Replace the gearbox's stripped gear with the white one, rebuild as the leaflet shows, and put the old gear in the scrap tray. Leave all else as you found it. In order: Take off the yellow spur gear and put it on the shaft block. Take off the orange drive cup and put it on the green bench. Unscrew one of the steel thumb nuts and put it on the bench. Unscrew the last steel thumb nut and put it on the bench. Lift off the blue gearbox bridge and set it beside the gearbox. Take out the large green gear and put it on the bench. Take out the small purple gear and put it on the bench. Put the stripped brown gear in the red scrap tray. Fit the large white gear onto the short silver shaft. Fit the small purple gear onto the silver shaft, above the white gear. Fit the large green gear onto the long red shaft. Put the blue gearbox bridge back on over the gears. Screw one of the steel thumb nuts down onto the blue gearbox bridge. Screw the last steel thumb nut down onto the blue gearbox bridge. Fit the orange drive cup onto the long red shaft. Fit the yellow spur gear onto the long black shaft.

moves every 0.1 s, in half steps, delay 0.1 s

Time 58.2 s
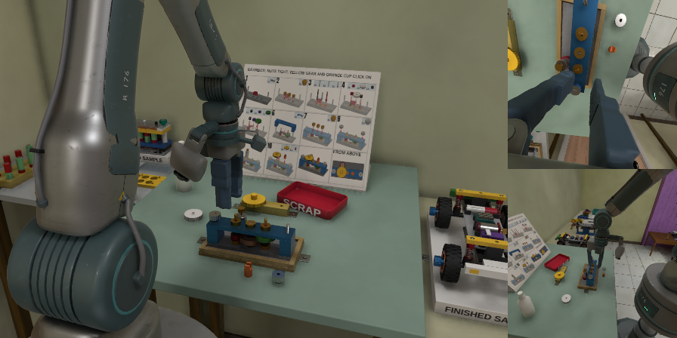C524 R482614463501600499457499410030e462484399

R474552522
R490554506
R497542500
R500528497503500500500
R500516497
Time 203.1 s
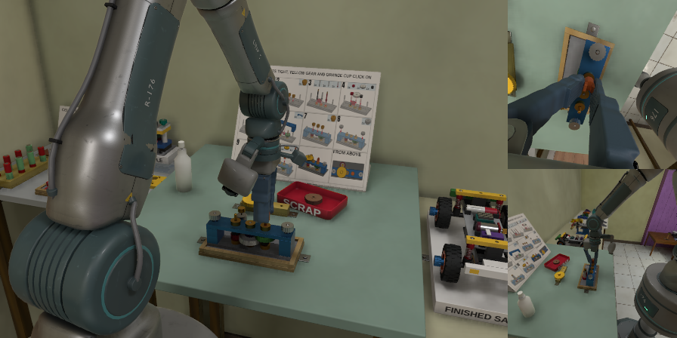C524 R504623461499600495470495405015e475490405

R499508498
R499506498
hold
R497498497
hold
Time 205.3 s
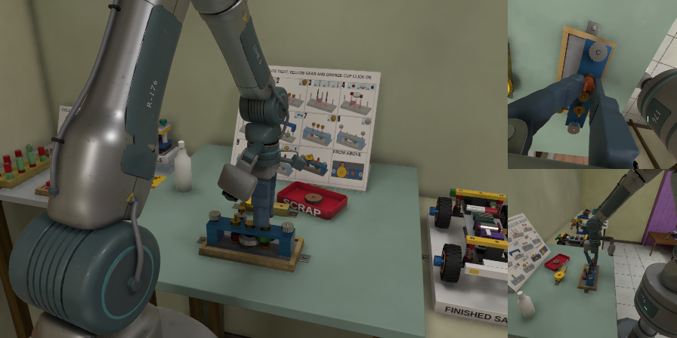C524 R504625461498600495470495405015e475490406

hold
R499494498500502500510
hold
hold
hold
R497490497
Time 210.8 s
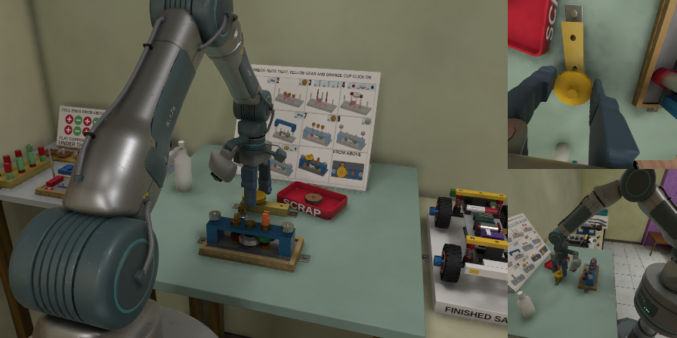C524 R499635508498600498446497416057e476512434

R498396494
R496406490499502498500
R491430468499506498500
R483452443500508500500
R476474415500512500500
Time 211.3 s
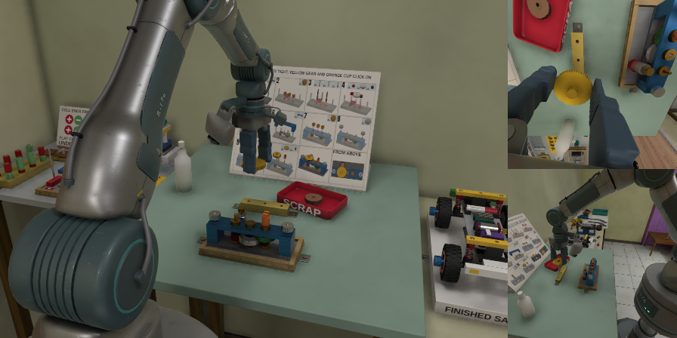C524 R498612503499600498444498417057e472500423

R472488397498516501500
R471496393498518501500
R471498393498518501500
R469502394498516501500
R471508399498516501500
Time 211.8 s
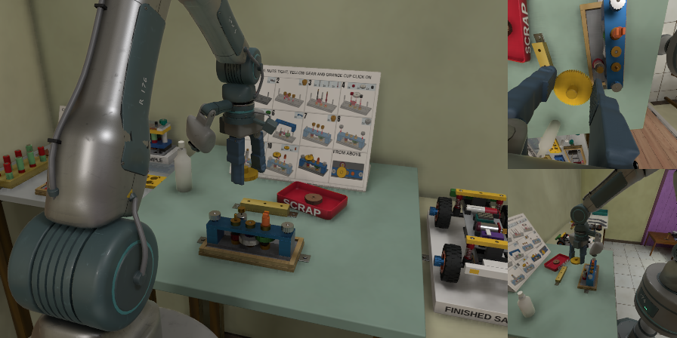C524 R491610477498600499432498426057e466487403

R479524420497512500500
R485538446497508500500
R492542472
R496536490500502500500
R499524496
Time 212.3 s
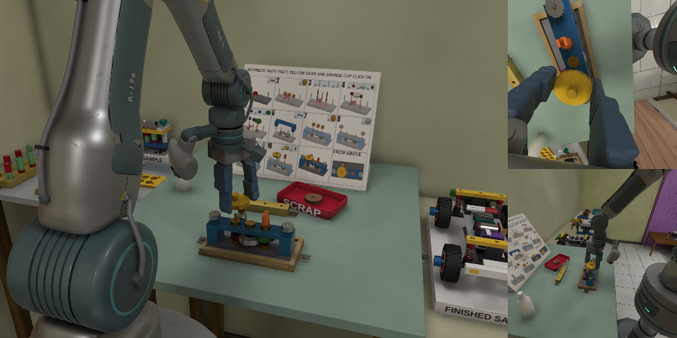C524 R486619461498600498427497432057e466486401

R500512497
R499504498
hold
hold
hold
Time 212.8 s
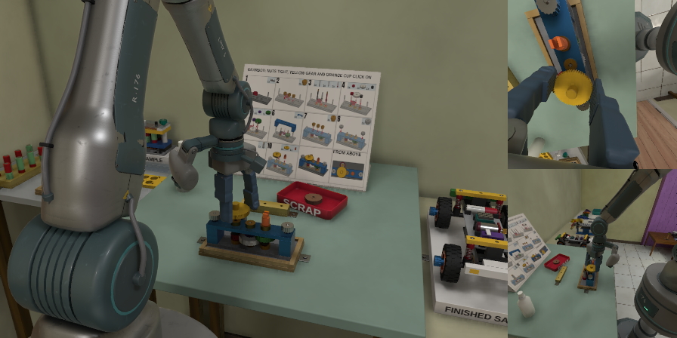C524 R487622461498600498426497432057e466486402

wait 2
R497500497
R497504497
R499506496
R500508497
R499508498
R497508497
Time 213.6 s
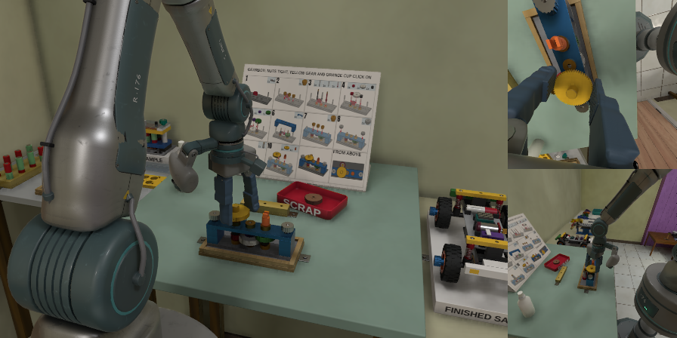C524 R487624461498600498426497432057e467487404

R497508497
R497506497
R499502498
hold
hold
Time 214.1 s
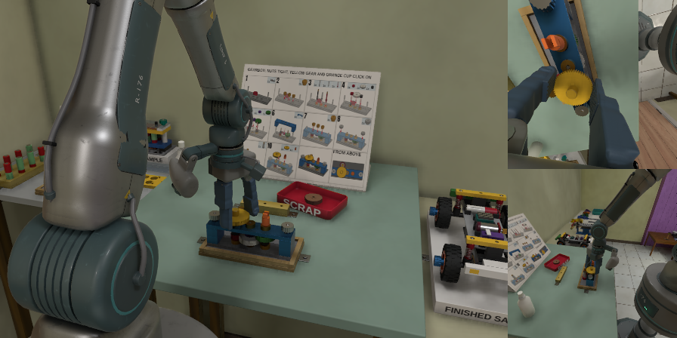C524 R486626461498600498426497432057e467488405

R497502497
R497506497
R497510497
R499514496
R498518494
R496520495
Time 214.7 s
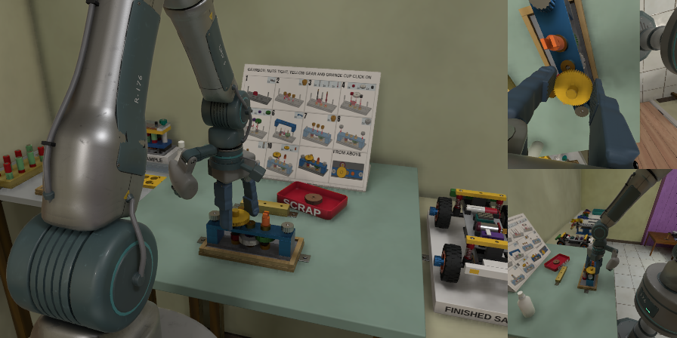C524 R487626461499600500426499432057e467488405

R497522497
hold
hold
R497514497
R497506497
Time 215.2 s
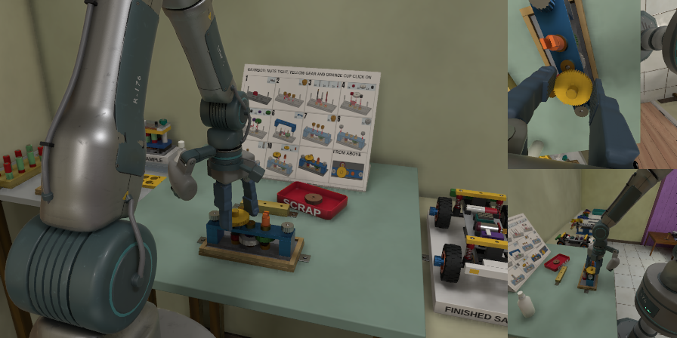C524 R486626461499600500426500432057e467488405

R499500498
R499496498
R497494497
R497494497
hold
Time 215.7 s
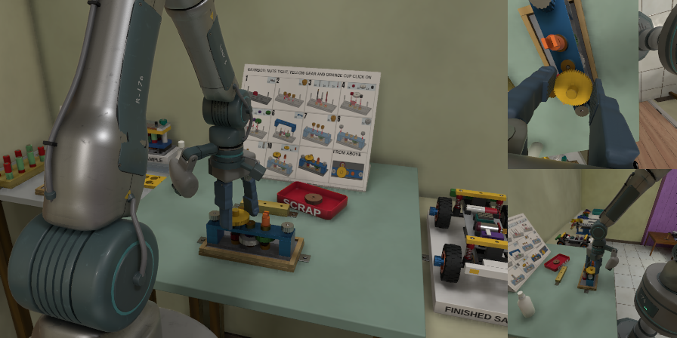C524 R486626461498600498426497433057e467488405

hold
R499494498502500499510
R499494498500500500508
hold
hold
R499488496
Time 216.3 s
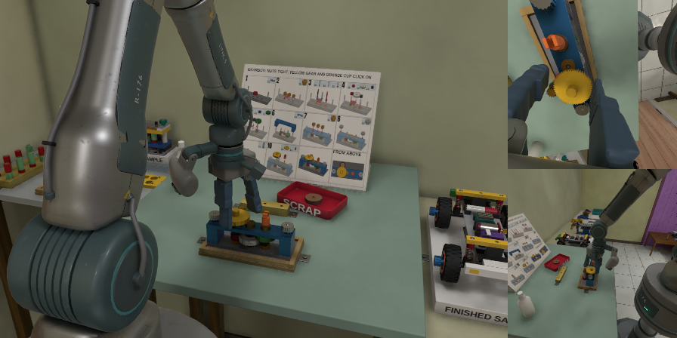C524 R486625461498600498426497433065e467488405

R496470495
R495442494
R495414494
R492404491
R489410491
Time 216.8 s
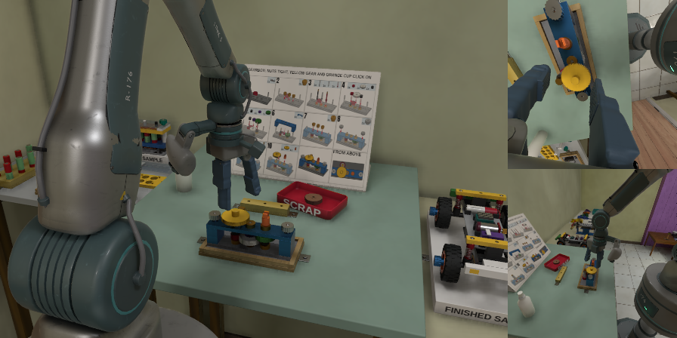C524 R486609460498600498426497433065e463482393

R489430491500500500500
R493454492
R496476495
hold
hold
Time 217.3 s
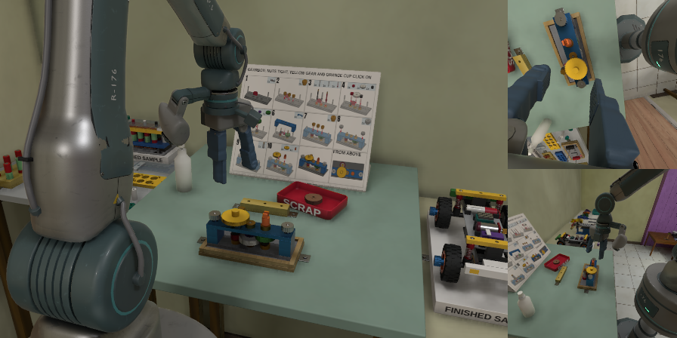C524 R484598459498600498426497433065e460480385

hold
hold
hold
hold
hold
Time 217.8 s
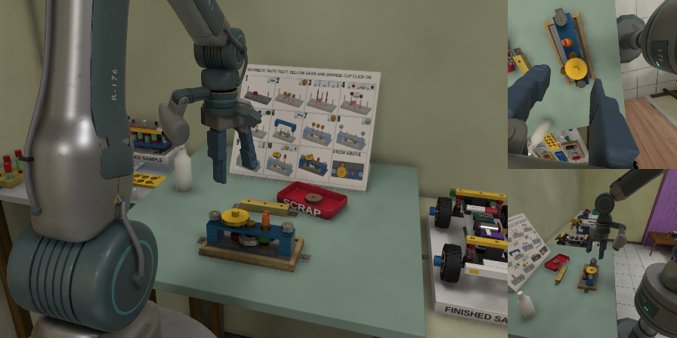C524 R484598459498600498426497433065e460480386

hold
hold
hold
hold
hold
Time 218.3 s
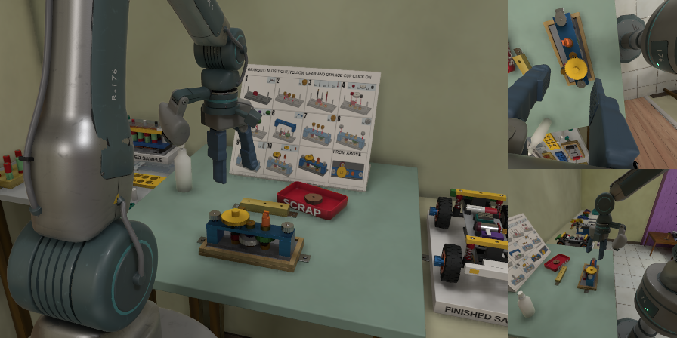C524 R484598459498600498426497433065e460480386

done
